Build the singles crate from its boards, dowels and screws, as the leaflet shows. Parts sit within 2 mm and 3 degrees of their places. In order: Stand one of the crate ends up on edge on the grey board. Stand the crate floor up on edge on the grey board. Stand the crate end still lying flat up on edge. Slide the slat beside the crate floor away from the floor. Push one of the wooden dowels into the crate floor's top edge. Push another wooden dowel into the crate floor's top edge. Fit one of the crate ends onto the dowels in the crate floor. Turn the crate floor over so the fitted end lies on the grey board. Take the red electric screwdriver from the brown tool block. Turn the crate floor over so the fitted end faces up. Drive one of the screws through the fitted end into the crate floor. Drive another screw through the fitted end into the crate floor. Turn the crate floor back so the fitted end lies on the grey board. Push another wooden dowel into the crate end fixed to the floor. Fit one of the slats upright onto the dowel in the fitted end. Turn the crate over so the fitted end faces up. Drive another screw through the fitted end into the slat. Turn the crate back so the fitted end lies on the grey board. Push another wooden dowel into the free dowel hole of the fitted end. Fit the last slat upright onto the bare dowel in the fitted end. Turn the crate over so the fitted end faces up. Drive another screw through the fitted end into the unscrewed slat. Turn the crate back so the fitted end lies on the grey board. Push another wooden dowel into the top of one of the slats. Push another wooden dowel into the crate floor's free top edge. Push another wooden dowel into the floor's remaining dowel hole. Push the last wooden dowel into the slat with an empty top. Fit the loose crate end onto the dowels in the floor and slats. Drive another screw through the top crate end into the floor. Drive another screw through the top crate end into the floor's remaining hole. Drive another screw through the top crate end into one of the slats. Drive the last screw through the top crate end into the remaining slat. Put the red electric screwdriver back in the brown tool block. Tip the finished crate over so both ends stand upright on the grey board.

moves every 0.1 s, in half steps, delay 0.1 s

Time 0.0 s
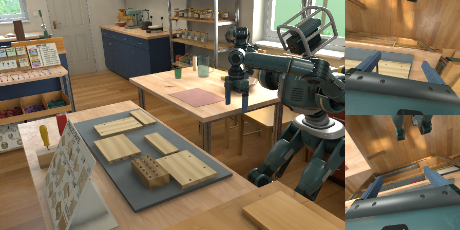C522 R580609648500600499539499408110e584567722 L559620561500600500540500408110e631578541

hold
R500496500 L500496500
R500486500e500486500 L500486500e500486500
R500472500e500472500 L500472500e500472500
R500460500e500460500 L500460500e500460500
R500452500e500456500 L500452500e500456502
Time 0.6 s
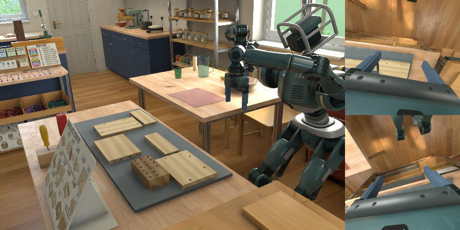C522 R580604648500600499539499408110e584564722 L559616561500600500540500408110e631576541

R500448500e502454498 L500448500e500454502
R500452500e500456500 L500452500e500456502
R500454500e500456500 L500454500e500456502
R500456500e500458500 L500456500e500456500
R500458500e500458500 L500458500e500458500
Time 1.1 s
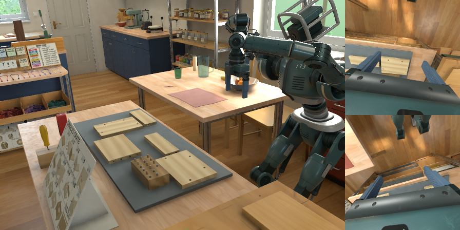C522 R580591648500600499539499408110e585553721 L559603561500600500540500408110e631564541

R500460500e500458500 L500460500e500458500
R500460500e500458500 L500460500e500458498
R500458500e500458500 L500458500e500458498
R500460500e500458500 L500460500e500458498
R500458500e500458500 L500458500e500458500
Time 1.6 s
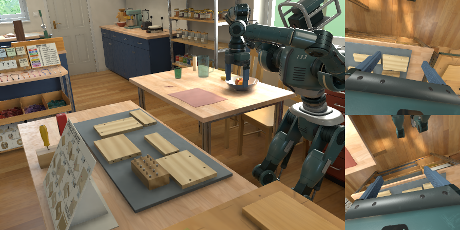C522 R580580648500600499539499408110e585541721 L559592561500600500540500408110e631552541

R500460500e500458500 L500460500e500458500
R500466500e498460500 L500466500e502460498
R500478500e498468502 L500478500e501470496
hold
hold
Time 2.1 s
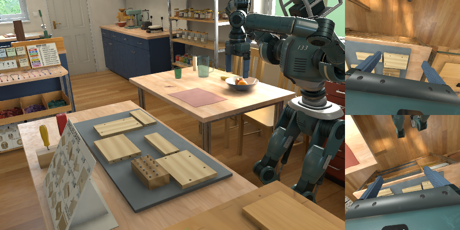C522 R580572648500600499539499408110e584531722 L559584561500600500540500408110e631542541

hold
hold
hold
B502499500
B509496502
B521490504
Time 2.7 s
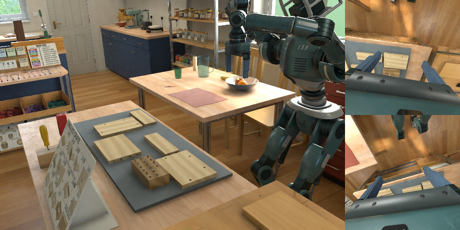C522 R580572648500600499539499408110e584531722 L559584561500600500540501408110e631542541

B535483506
B546478508
B552475510
B554474510
B552475509
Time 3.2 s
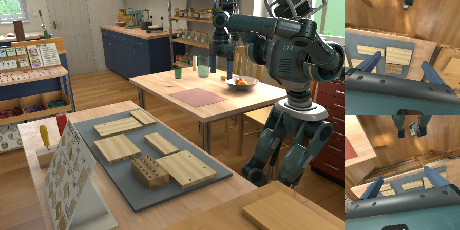C522 R559572646500600499542499409110e561531720 L540584559500600500542500409110e612542540

B546478508
B537482507
B524488505
B511494502
B507496501
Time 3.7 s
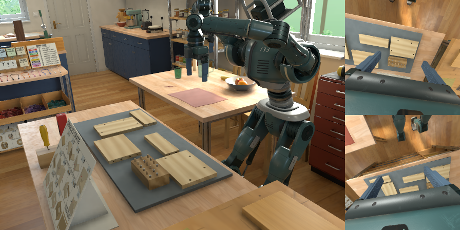C522 R534572644501600499544499410110e535531718 L517584556500600500545500411110e590542540

B516492503
B530484506
B542478508
B550473509
B553472510
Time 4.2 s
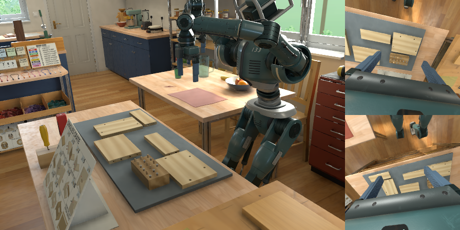C522 R521572643500600499546499411110e520531717 L506584555500600500546501411110e579542539

B552472510
B548474509
B540478508
B529485506
B515492503
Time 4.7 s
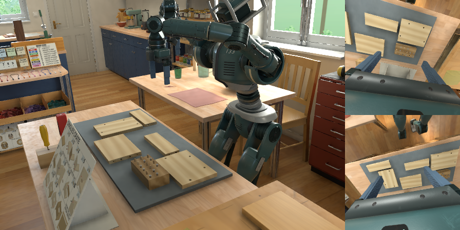C522 R491572640500600499549499413110e488531714 L479584551500600500549500413110e553542539

hold
hold
hold
hold
hold
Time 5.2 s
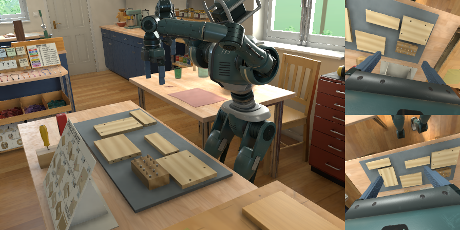C522 R488572640500600499549499413110e484531713 L477583551500600500550500413110e550542538

hold
hold
R498518486498506500460 L505514491502494500460
R494538471498514498460 L512532482502486502460
R492560453498522496460 L518552471504478501460
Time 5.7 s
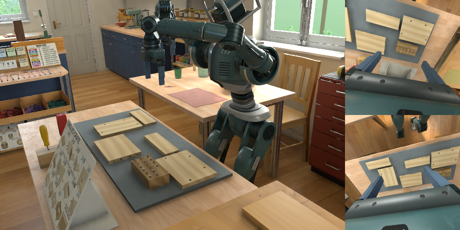C522 R488573639500600499548499412107e484531713 L477584550500600501551501414105e550542538

R493572442496528497460e484500458 L524562465504474501460
R492580439494532497460e484500452 L527570460506470501460
R490582437493532495460e481504446 L529572458506468503460
R489582435495532495460 L529572458506468503460
R489582435495532495460 L529572458506468501460
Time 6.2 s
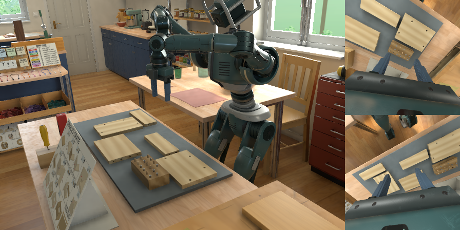C522 R485592624503600495524494403062e479531701 L483601541497600505570506429060e559549527

R489582435493534495460 L527572458508468501460
R489582435493534495460e483520434 L527574458508468501460
R489582435495532495465e487522431 L529574458508468499467e531528478
R489582435495532495500e487528429 L529572458508468499500
R488582435495532493500e487534429 L529572460508468499500
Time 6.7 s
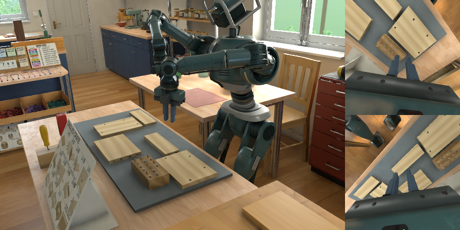C522 R482614607506599490494491401017e474536683 L490620530494599511588510453015e568558519

R488582435495532493500 L529574460508468499500
R489582435495532493500 L529574458508468499500
R489582435495534493500 L529572458508468499500
R487582433497534492500 L529572458508468499500
R487582433497532492500 L527572458508468499500
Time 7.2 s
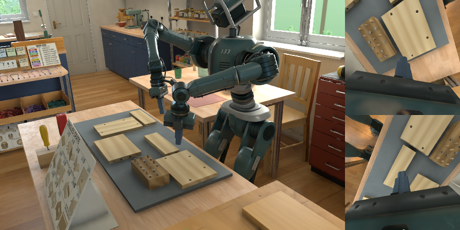C522 R479636590509598485465489407000e471548665 L498640519492598516598511482000e575567515

R489582433497532492500e506562435 L527572458508468497500
R489582435497532492500e510566438 L529572458508468497500
R489580435497532492500 L527570460508470497500
R490576437497530490500e508588455 L525566462510472497500
R489564447497526492500e508582467 L520552471508478497500
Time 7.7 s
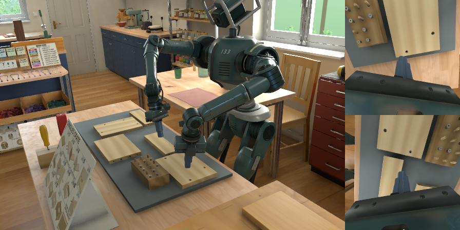C522 R476657572512597480439492421000e472566648 L505659508489597521599509512000e579577512

R491548463497520494500 L515538478504482499500
R495524480 L509520489502490500500
R499508492498504500500
hold
hold
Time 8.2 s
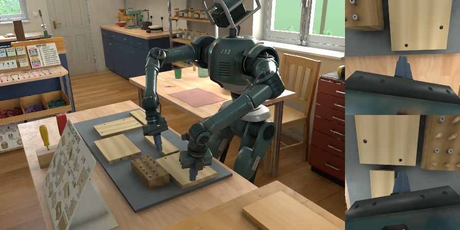C522 R475668564513596477428494431000e474579642 L508668503487596523596507525000e579581512

R498510496 L498514502
R497524492 L499528504
R499534492 L497536504
R499534492 L497536504
R499528494 L499530504e488508504
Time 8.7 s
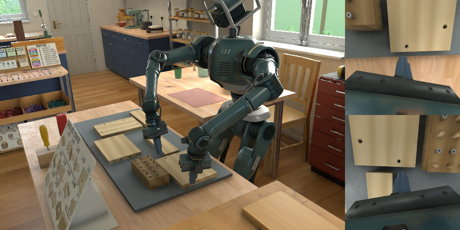C522 R474672563513596477428493431000e475583640 L508673504487596523597507525000e578584512

R501522494 L499524504
R503512494e503520496 L495512507
R503506494e500518502 L495506507
L499500504
hold
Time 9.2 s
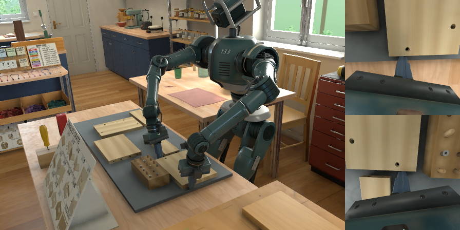C522 R475677561513596477428493431000e476589639 L507678505487596523597507525000e575586513

hold
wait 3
R501500496 L498500502
R505500491 L495500509
R508500487 L492500513
R512500484 L490500517
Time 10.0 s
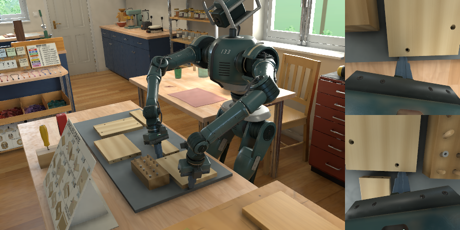C522 R474677561512597478427493431000e477589638 L507678505487597522596507526000e575585513

R516498482 L486500520
R518498480 L485500524
R517494478 L485496524
R519486477 L485488526
R521472477 L483474526
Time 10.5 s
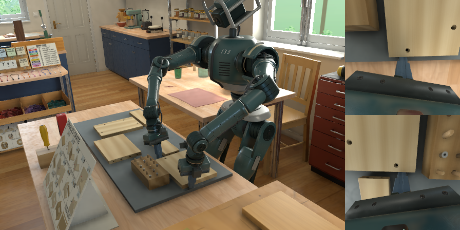C522 R474677560511597480427494432000e478589637 L507678505488597521596506526000e575585513

R523458479 L484460528
R526442481 L487442528
R532424482 L492426531
R536414485 L496414535
R541416489 L501416538
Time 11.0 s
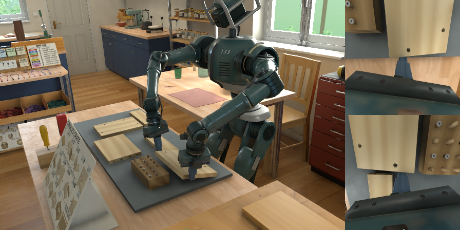C522 R475666561510597480427494432000e476581639 L508667506489597520596506526000e579579512

R545424492 L507424539
R550432494 L511432541
R554440497 L516442542
R556450499 L520452544
R554462497 L520464544
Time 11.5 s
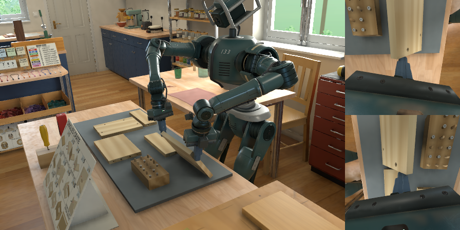C522 R482649565510598481427494432000e474566644 L514649510489597520596506526000e591572511

R552474497 L520476542
R547478486 L514482532
R541478471 L508482515
R540482450 L507484493
R544488432 L514490472
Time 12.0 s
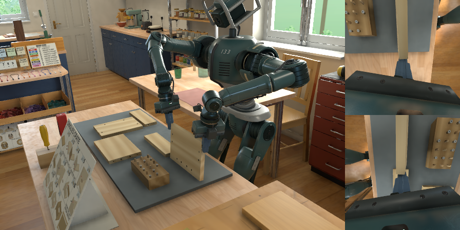C522 R489643567510598481427494432000e475559646 L522643512489597520596506526000e601572512

R545494430 L518496467
R541500442 L515502476
R529500460 L505504491
R521498473
hold
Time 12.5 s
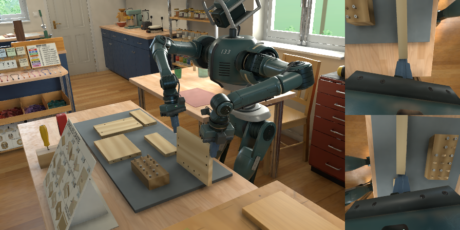C522 R495643557511597480427494431000e480563637 L528643502489597521596506526000e605574512

hold
hold
R516500484 L490502515
R516506486 L490508517
R514510486 L490512517
R514508484 L490510517
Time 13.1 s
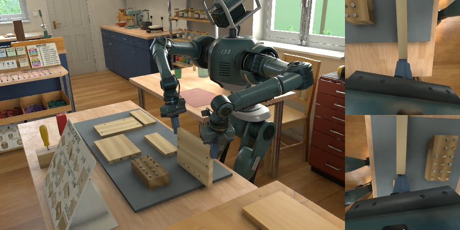C522 R495644556511597480427494432000e480564637 L528645501488597521596506526000e605574512

R510504483 L486504514
R508504483 L479502513
R506504483 L477500513
R506504483 L480498515
R508502485
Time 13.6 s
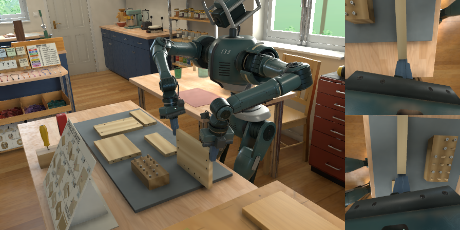C522 R494645555511597479427494432000e480565637 L527646500488597521596506526000e603575512

L486498516
hold
hold
R511502493 L491498511
R508500499 L495498507
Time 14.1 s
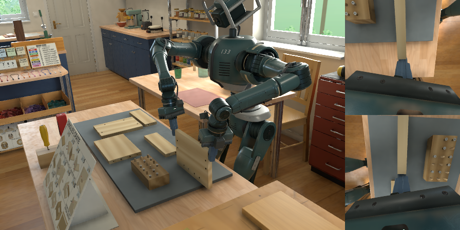C522 R494645555512597479427494432000e480566637 L526646500488597521596506526000e602575512

R502500504 L498498500
R499496506 L503496494
R494490513 L508492487
R490480517 L510482483
R490464517 L510464483
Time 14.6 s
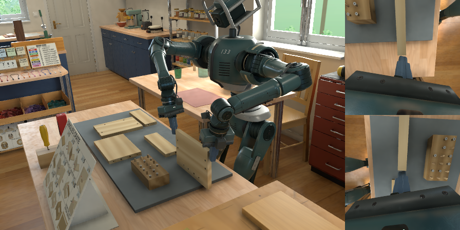C522 R493644557513596477428493431000e478565639 L527645498487596523597507525000e603575512

R490448515 L508448485
R493446511 L507446489e506480503
R495454509 L505454491e506484503
R497474504 L503472496
R498490502
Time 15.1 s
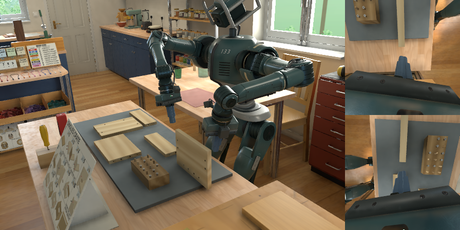C522 R491632561513596477428493431000e477558644 L529633495487596523597507525000e605572512

R500500500
hold
R498502502 L496500502
R486508514 L479498513
R469516528 L457498526
R450524547 L433498541
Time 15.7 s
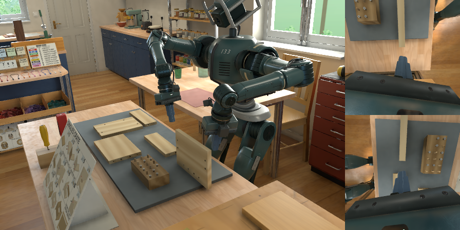C522 R490632562513596477428493431000e476557646 L528632496487596523597507525000e604572512

R437530559e468506551 L418500553502502500500
R432534563 L413504562
R430534566 L413512564e426486506
R428534568 L416518565e422490508
R428534566 L418524569e425494512
